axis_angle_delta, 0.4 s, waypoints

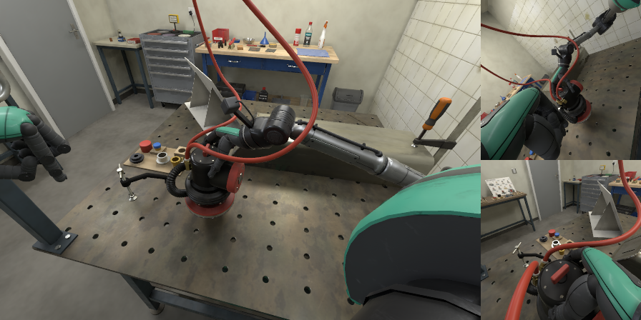R 478 -192 221, 15 62 -77, 97 -24 -1, 77, tips 7 4 124, 21 95 125, 3 97 125, -13 96 122, -27 87 110. L 425 65 343, 2 -29 -96, -6 96 -29, 0, tips 21 -44 80, 17 -46 124, 6 -44 74, -10 -40 66, -22 -38 60. Base. Head -32 38. Camera 90 -45 564, 65 -42 -64, -53 -85 2

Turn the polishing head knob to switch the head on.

right position: -0.1 -0.3 0.5; rotation: 0.18 -0.55 -0.82 0.6; gripper: 6.2; thumb: 1.2 6.0 -1.9; index: -0.1 -2.9 -0.1; middle: 0.1 -2.4 -0.2; ring: 0.1 -0.6 0.1; little: 0.0 0.2 -0.1
left position: 2.7 -9.8 0.3; rotation: -0.82 -0.15 0.56 1.3; thumb: 0.0 0.0 0.0; index: 0.0 -0.1 0.0; middle: 0.0 0.0 0.0; ring: 0.0 0.0 0.0; little: 0.0 0.0 0.0
base: 0.0 0.0 0.0
head: 0.5 0.0
